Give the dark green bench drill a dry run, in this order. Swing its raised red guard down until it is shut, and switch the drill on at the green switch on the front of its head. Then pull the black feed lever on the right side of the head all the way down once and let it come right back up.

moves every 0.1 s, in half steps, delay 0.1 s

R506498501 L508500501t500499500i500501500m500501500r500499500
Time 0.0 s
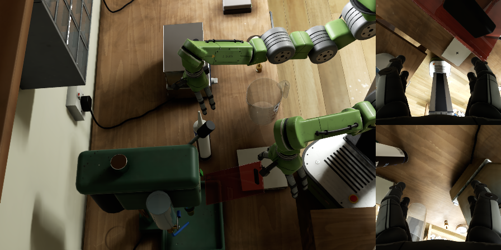C562 R473864472500600499446501584126t518426647i518574647m482574647r482426647e545824493 L537822378500600500441500581126t518574647i518426647m482426647r482574647e607781406

L505496503500502503500t500494500i500506500m500506500r500494500
L499490506502502506500t500488500i500512500m500512500r500488500
L493478508506504513500t500489500i500512500m500512500r500488500e505496496
L489464509508508519500t500491500i500511500m500511500r500489500
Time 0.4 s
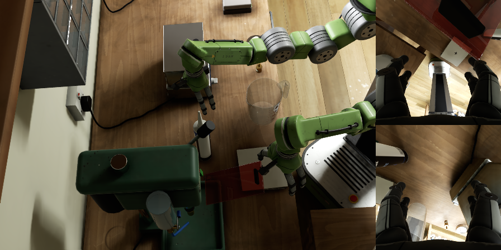C562 R473864472500600499446501584126t518426647i518574647m482574647r482426647e545824493 L536821378497600501442498581115t518565647i518435647m482435647r482565647e606781406

L489450509506508523500t500494500i500511500m500511500r500489500
L493442508506506523500t500495500i500511500m500511500r500489500e510494490
L501434504507506525500t500495500i500511500m500511500r500489500
L507428497507506525500t500493500i500511500m500511500r500489500e508516481
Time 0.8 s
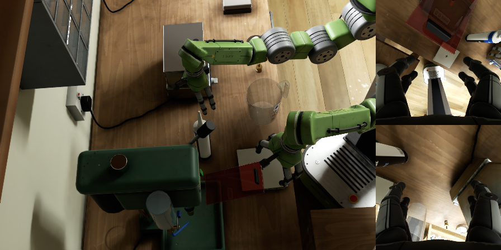C562 R473864472500600499446501584126t518426647i518574647m482574647r482426647e545824493 L531807380479597507449483584091t518556647i518449647m482449647r482551647e610776405

L514422489502506524500t500492500i500510500m500510500r500490500
L519426482499504524500t500492500i500504500m500504500r500496500
L519436479493502521500t500491500i500504500m500504500r500496500
L514458479490502516500t500491500
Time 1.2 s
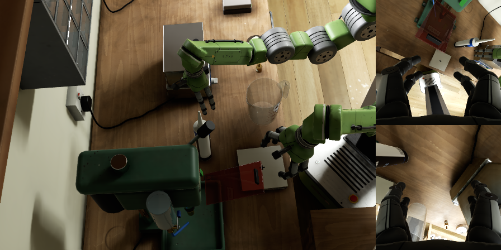C562 R473864472500600499446501584126t518426647i518574647m482574647r482426647e545824493 L533791376463593507455475586073t518546647i518457647m482457647r482543647e613777401

L502474480486502514500t500496500i500513499m500513499r500487499
L489484480482502512500t500502500i500501500m500501500r500499500
L477492480479504512500t500499500i500499500m500499500r500501500
L468498482477504513500
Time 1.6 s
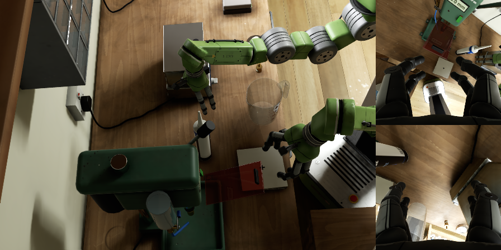C562 R473864472500600499446501584126t518426647i518574647m482574647r482426647e545824493 L530787372454589496459483590065t518543647i518462647m482462647r482538647e612780401

L460502486477504513500
L454504491477504516500
L449502497478504518500
L447504501478504518500
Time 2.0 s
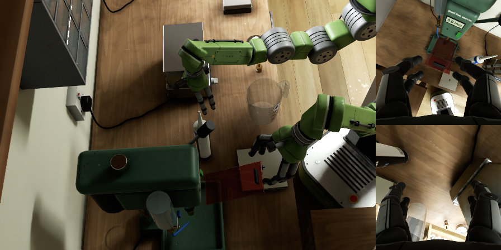C562 R473864472500600499446501584126t518426647i518574647m482574647r482426647e545824493 L520788369446583485463493593065t518541647i518460647m482460647r482540647e608785402

L455500505484504515500
L473502504489504512500
L487498503493502508500
L496500501
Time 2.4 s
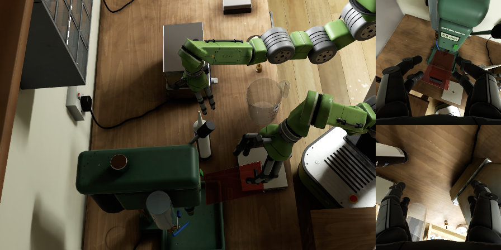C562 R473864472500600499446501584126t518426647i518574647m482574647r482426647e545824493 L510788370438575478466500594065t518541647i518460647m482460647r482540647e604791405

hold
hold
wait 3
L510500500
L513498500
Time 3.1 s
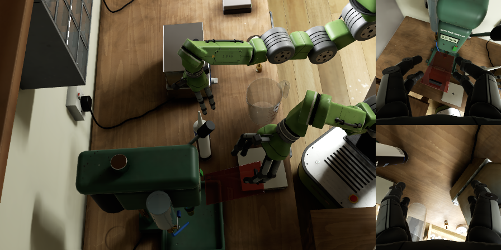C562 R473864472500600499446501584126t518426647i518574647m482574647r482426647e545824493 L510788370438575478466500594065t518541647i518460647m482460647r482540647e603792405

hold
hold
hold
L503512497t500497500i500503500m500503500r500497500
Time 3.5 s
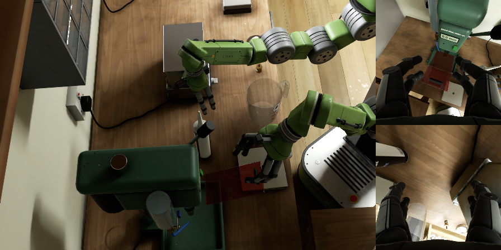C562 R473864472500600499446501584126t518426647i518574647m482574647r482426647e545824493 L511788370438575478466500594065t518541647i518460647m482460647r482540647e604792405

L499528496502500496500t500496499i500505499m500505499r500495499
L494552492504500489500t500487498i500519497m500519497r500481497
L491570489504500486500t500499500i500502500m500502500r500498500
L494578489504498486500t500500501
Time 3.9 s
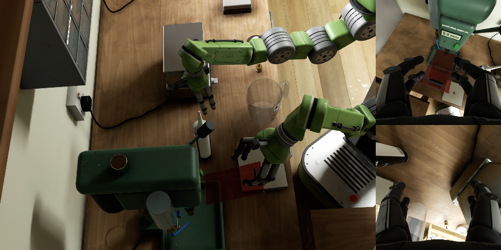C562 R473864472500600499446501584126t518426647i518574647m482574647r482426647e545824493 L509796368442579479466500594047t518533646i518470645m482470645r482530645e603793404

L500574490504498489500
L512564496t500501500
L526556500
L534560501498498504500
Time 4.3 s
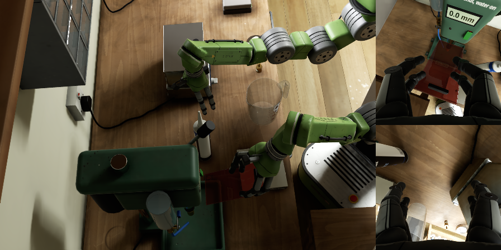C562 R473864472500600499446501584126t518426647i518574647m482574647r482426647e545824493 L509811367447583480465500594055t518536647i518464647m482464647r482536647e601807403

L538568500496498508500
L532580502496498511500
L522584502496498511500
L510584502496498511500
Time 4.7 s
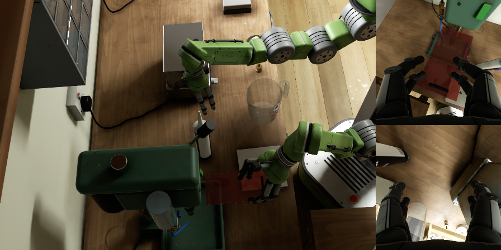C562 R473864472500600499446501584126t518426647i518574647m482574647r482426647e545824493 L515826367442578477464500593056t518536647i518464647m482464647r482536647e603834403

L498584501496496511500
L483582501496496508500
L470578501496496508500
L459574500497496505500
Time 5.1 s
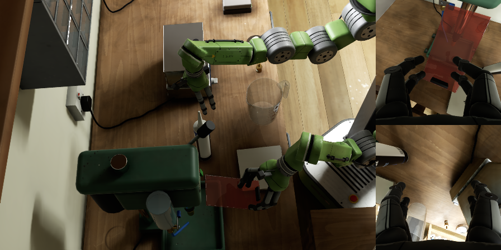C562 R473864472500600499446501584126t518426647i518574647m482574647r482426647e545824493 L512844367437573473461500592056t518536647i518464647m482464647r482536647e606850406

L450566502497494505500
L440556502497492505500
L434548501497492505500
L442532501497494505500
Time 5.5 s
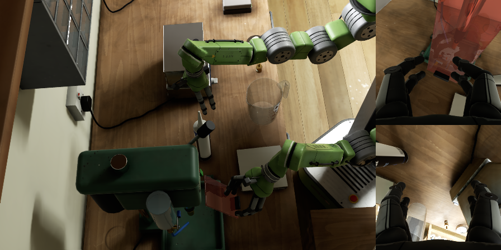C562 R473864472500600499446501584126t518426647i518574647m482574647r482426647e545824493 L502857367436571469457501590055t518535646i518464647m482464647r482536647e604852409

L453518499497496505500
L466506499t500501500
L479500499500498503500
hold
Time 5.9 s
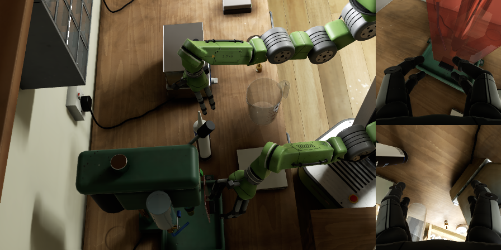C562 R473864472500600499446501584126t518426647i518574647m482574647r482426647e545824493 L490862367436569466454501589055t518535646i518464647m482464647r482536647e600846410

Lt501504501
Lt501505501
hold
L499496498t502506502
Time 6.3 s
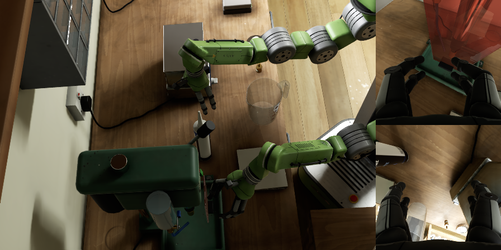C562 R474864472500600499446501584126t518426647i518574647m482574647r482426647e545824493 L490862367435568466454501589053t517533646i518464647m482464647r482536647e600845410

L507490499t502507502
L517482499t502508502
L534464501t502507501
L547444504500500503500
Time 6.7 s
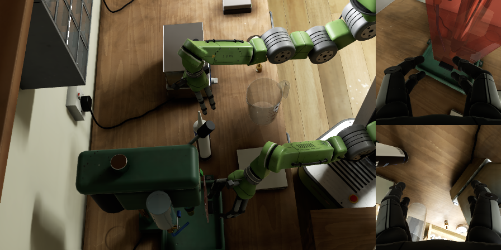C562 R473864472500600499446501584126t518426647i518574647m482574647r482426647e545824493 L491861367435568466454501589057t519537647i518464647m482464647r482536647e601846410

L542424505498502507500t499498499
L529406507496504508500t499496499
L518398509495504509500t499496499
R503498500 L509402511495504509500
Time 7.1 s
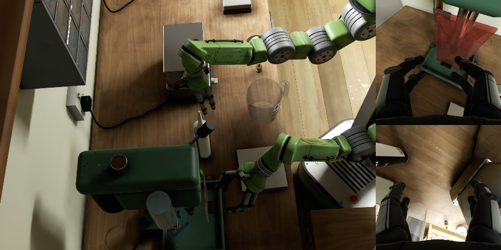C562 R473864472500600499446501584126t518426647i518574647m482574647r482426647e545824493 L498846368432565466456500590058t519539647i518464647m482464647r482536647e602847410

L501408507496504508500
R503498500 L492418506496504508500
L478442505498504507500
L466464502
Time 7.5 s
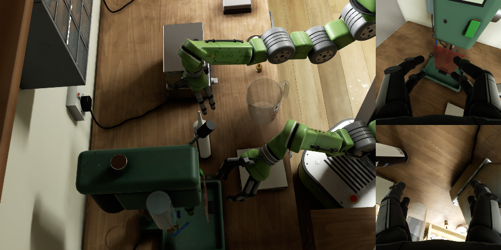C562 R473864472500600499446501584126t518426647i518574647m482574647r482426647e545824493 L496825370426559466459501591057t519537647i518464647m482464647r482536647e599836410

L467482501
L474494500
L480500501
L486498501
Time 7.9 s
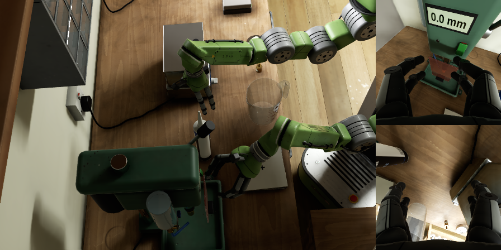C562 R473864472500600499446501584126t518426647i518574647m482574647r482426647e545824493 L489822370426558467459500591056t519536646i518464647m482464647r482536647e597827410

L493498501
hold
hold
Lt501503501
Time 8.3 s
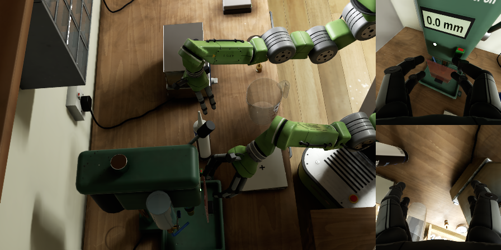C562 R474864472500600499446501584126t518426647i518574647m482574647r482426647e545824493 L488822371426558467460500592054t518534646i518464647m482464647r482536647e597826410

hold
Lt501504501
L503494497t501497501i500505500m500505500r500495500
L509486498t501496501
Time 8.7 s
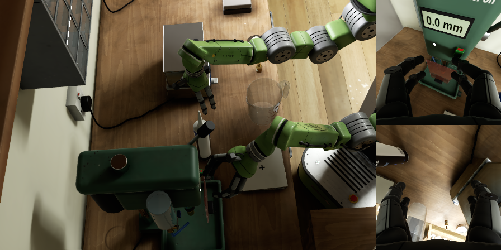C562 R474864472500600499446501584126t518426647i518574647m482574647r482426647e545824493 L488822371425558467460500592054t518534646i518464647m482464647r482536647e597826410

L522468498i500505500m500505500r500495500
L538450500t500495500i500505500m500505500r500495500
L549434504500500503500t500494500i500505500m500505500r500495500
L550426508498500504500i500505500m500505500r500495500
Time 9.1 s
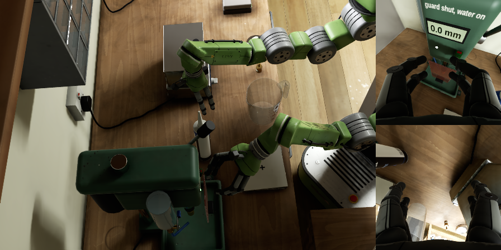C562 R473864472500600499446501584126t518426647i518574647m482574647r482426647e545824493 L492814371425558467460500591042t519528647i518470647m482470647r482530647e598825410

L544420516497500505500t500495500i500505500m500505500r500495500
L531416529498502510500t500495500i500505500m500505500r500495500
L517416543496504514500t500494500i500505500m500505500r500495500
L507416551494506518500t500495500i500505500m500505500r500495500
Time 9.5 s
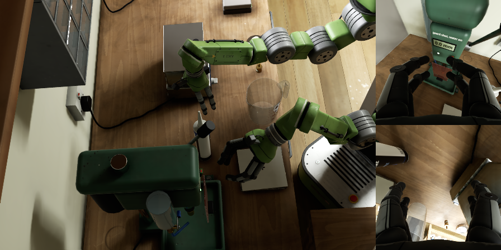C562 R473864472500600499446501584126t518426647i518574647m482574647r482426647e545824493 L499797375422552467461500592030t519521647i518476647m482476647r482524647e598821412

L503416554492506519500t500495500i500505500m500505500r500495500
L503416554492506519500t500495500i500505500m500505500r500495500e487484526
L499418552492506519500t500495500i500505500m500505500r500495500
L490420549492506519500t500495500i500505500m500505500r500495500
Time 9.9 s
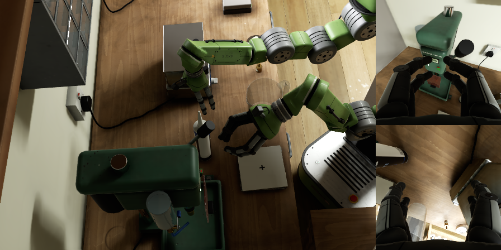C562 R473864472500600499446501584126t518426647i518574647m482574647r482426647e545824493 L499779387414539468465500594018t519515647i518481647m482481647r482519647e596816418

L474432538495504517500t500495500i500505500m500505500r500495500
L456448522496504511500t500495500i500505500m500505500r500495500
L445466508t500495500i500505500m500505500r500495500
L440482499t500495500i500505500m500505500r500495500
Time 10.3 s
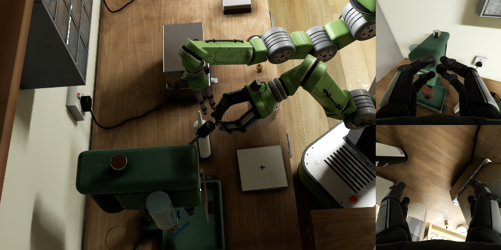C562 R473864472500600499446501584126t518426647i518574647m482574647r482426647e545824493 L491765394410530469468501595006t519509647i518487647m482487647r482513647e596804422

L449502494502500499500t500496500i500505500m500505500r500495500
L465522492502500493500i500505500m500505500r500495500
L481532492502500493500i500505500m500505500r500495500e505462496
L491530495502500493500t500495498i500506498m500505498r500495498e507478497
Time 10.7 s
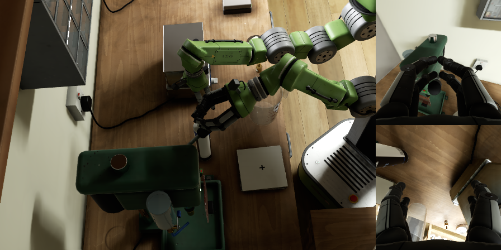C562 R473864472500600499446501584126t518426647i518574647m482574647r482426647e545824493 L480766394411532469468501595000t519505647i518491647m482492647r482508647e598793422

L496522495t500486493i500519490m500518491r500482491e503484497
Lt500491496i500511495m500510495r500490495e502490496
Lt500495498i500506497m500504498r500496498
Lt500496498i500505497
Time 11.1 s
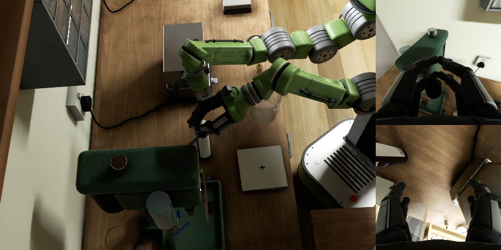C562 R473864472500600499446501584126t518426647i518574647m482574647r482426647e545824493 L478771393412535469468501595000t519504647i518493647m482494646r482506646e598790422

Lt500497498i500505497r500497498
Li500505498m500504498
Lt500498498i500505498
L510502500
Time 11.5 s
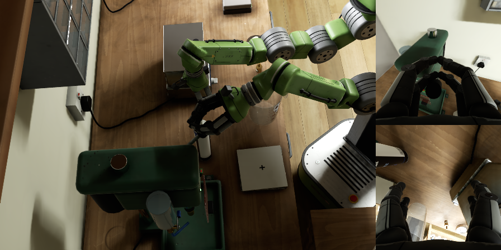C562 R473864472500600499446501584126t518426647i518574647m482574647r482426647e545824493 L478770393412535469468501595000t519504646i518492647m482494646r482507646e598790422

hold
Lt500496499
hold
L508498501t500497498
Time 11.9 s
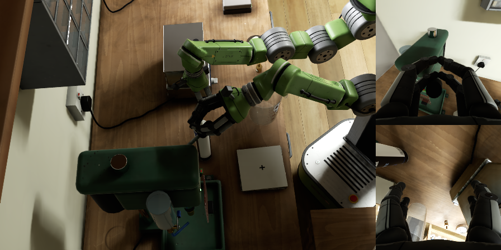C562 R473864472500600499446501584126t518426647i518574647m482574647r482426647e545824493 L478771393412535469468501595000t519505646i518492646m482494646r482507646e598791422

Lt500496498i500504498
L510500500502500499500t500497498
L517506499
L530516499502502496500t500497499
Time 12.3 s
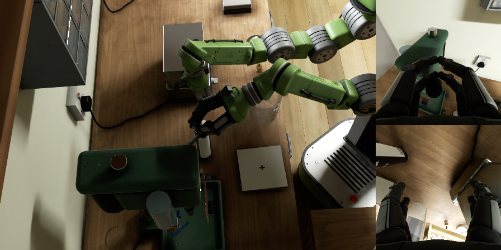C562 R473864472500600499446501584126t518426647i518574647m482574647r482426647e545824493 L479771393412536470468501595000t519505646i518492646m482493646r482506646e598793422

L548532500504504489500
L561544500505504483500t500498499
L564558500507506479500
L562568501507506477500e496558483
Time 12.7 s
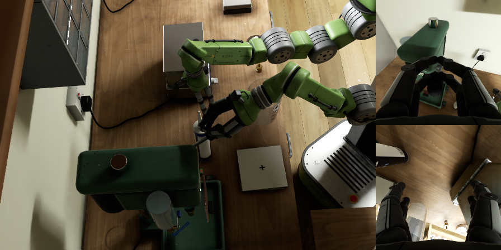C562 R473864472500600499446501584126t518426647i518574647m482574647r482426647e545824493 L487777393414542472470501595000t519505646i518492646m482493646r482506646e596804420

L556574499507506477500
L544578498508506478500
L534580498507504479500
L527584499505502483500
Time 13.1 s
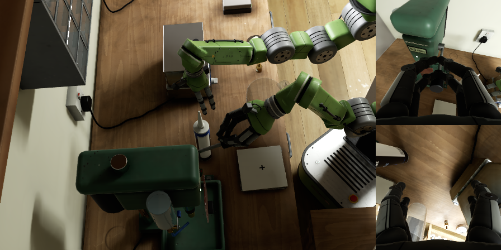C562 R473864472500600499446501584126t518426647i518574647m482574647r482426647e545824493 L498793393420556479475500597000t519505646i518492646m482493646r482506646e596817417

L518586501503502488500
L512588498502500490500
L503586497
L493586498501500494500
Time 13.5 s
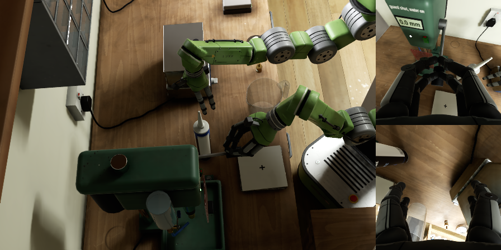C562 R473864472500600499446501584126t518426647i518574647m482574647r482426647e545824493 L501812393426564481476500597000t519505646i518492646m482494646r482507646e598830416

L483584498501500494500
L478580498502498496500
L476568499502498496500t500498499
L476556499500500497500
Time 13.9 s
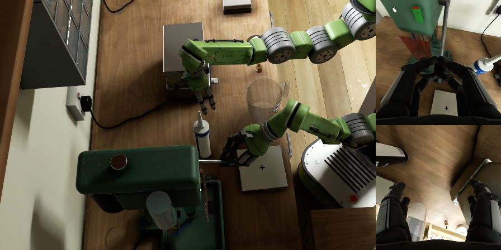C562 R473864472500600499446501584126t518426647i518574647m482574647r482426647e545824493 L497832393428567481475500597000t519505646i518492646m482494646r482506646e599841417

L479540499499500498500i500503499r500497499
L483530498m500503499
L486522498500500500500
L489518499502500499500
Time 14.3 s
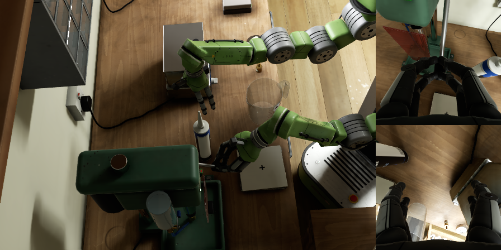C562 R473864472500600499446501584126t518426647i518574647m482574647r482426647e545824493 L493839393430568481475501597000t519505646i518492646m482494646r482506645e599842417

hold
L495510497m500504498
hold
hold
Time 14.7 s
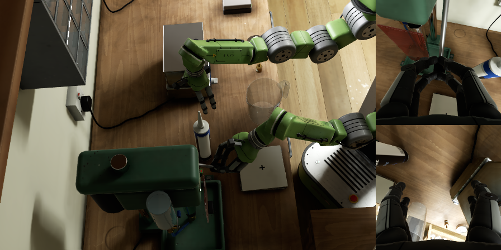C562 R474863472500600499446501584126t518426647i518574647m482574647r482426647e545824493 L492841393430569482475500597000t519505646i518492646m482493646r482505644e598841417

L505500496498500501500
L513486497r500499501
L527460499498500504500
L540434499499500506500
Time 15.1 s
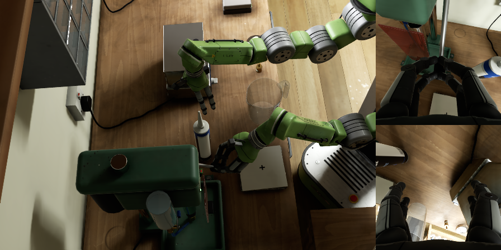C562 R473864472500600499446501584126t518426647i518574647m482574647r482426647e545824493 L493839393430569482475500597000t519505646i518492646m482492646r482505645e599841417

L544416501498502507500
L538408500498502507500i500504498
L526406500499500506500
L514406499499500506500
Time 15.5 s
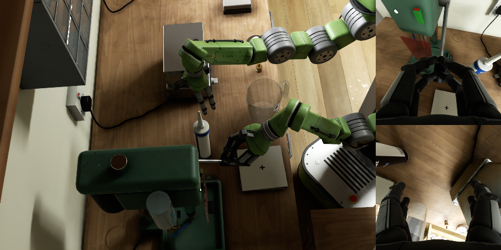C562 R474864472500600499446501584126t518426647i518574647m482574647r482426647e545824493 L500824393427566482476500597000t519505646i518492646m482492646r482505645e599838417

L504408499499500506500
L497408500499500506500
L490408500496498511500
L483410501495496517500r500498499
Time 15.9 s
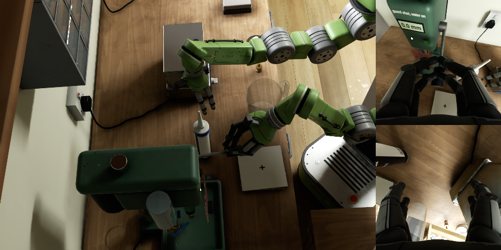C562 R473864472500600499446501584126t518426647i518574647m482574647r482426647e545824493 L500802393424563481475500597000t519505646i518492646m482493646r482506645e597819416

L474414500493496521500
L464418500492494522500
L452424500493494523500
L444428501493494523500
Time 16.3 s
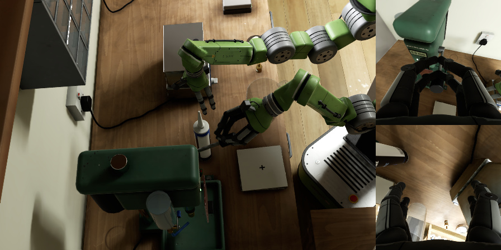C562 R473864472500600499446501584126t518426647i518574647m482574647r482426647e545824493 L493784393417551475472501596000t519505646i518492646m482493646r482506645e596807419

L449442500493494523500
L458456503495496519500
L468472502497498512500
L482480499498500507500e511454504
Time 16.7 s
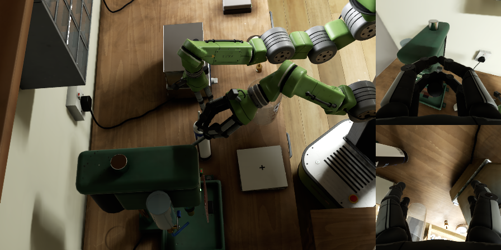C562 R473864472500600499446501584126t518426647i518574647m482574647r482426647e545824493 L481773393413538470468501595000t519505646i518492646m482493646r482506645e598793421

L494490502499500506500
Lt500497499
L506500501t500498499
Lt500497499
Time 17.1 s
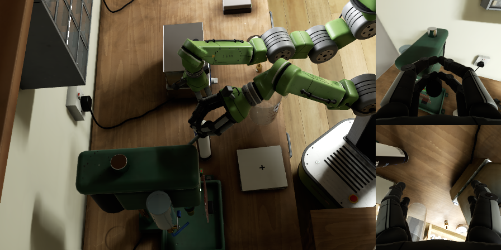C562 R473864472500600499446501584126t518426647i518574647m482574647r482426647e545824493 L478771393412536470468500595000t519505646i518492646m482493646r482506645e598791422

hold
L510494500498500501500t500503501i500497501m500498501r500503502
L517486502498500504500t500526506i500471507m500472507r500529507
L527474504499500506500t500559505i500445505m500448505r500554505
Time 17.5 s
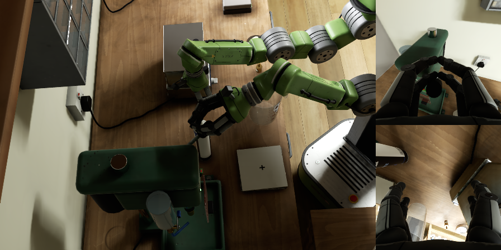C562 R473864472500600499446501584126t518426647i518574647m482574647r482426647e545824493 L478770393412536470468501595000t519505646i518492646m482493646r482506646e598791422

L539462507499500508500t500558501i500437499m500437499r500563499
L554452513498500510500t500543494
L569456519498500507500t500522493i500478494r500524494
L577462523i500494497
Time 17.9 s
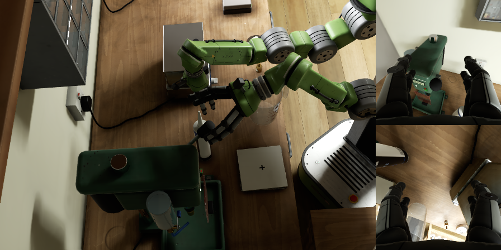C562 R473864472500600499446501584126t518426647i518574647m482574647r482426647e545824493 L485763394410530469468500595118t519566650i518431650m482433650r482566650e597798422

L576470524
L563478521m500500499
L544484513t500499500
L526490507t500498501i500500499r500499500
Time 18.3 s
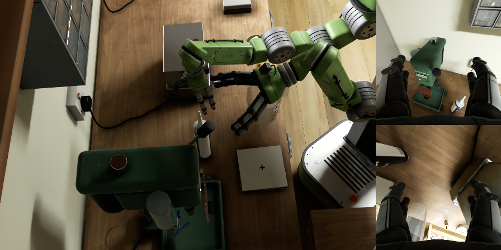C562 R473864472500600499446501584126t518426647i518574647m482574647r482426647e545823493 L501756400409528469468500595126t519576646i518426647m482426647r482575647e598804424

hold
Lt500499500
hold
hold
